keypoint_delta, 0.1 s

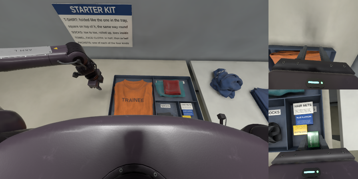R 433 631 63, 0 91 41, 100 0 -1, 39. L -236 544 309, -1 100 8, 3 -8 100, 44. Base. Head 0 63. Camera 694, 0 89 45, 100 0 0

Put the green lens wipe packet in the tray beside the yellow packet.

R500502500506499501497499501 L500500500 B500500500 E500500
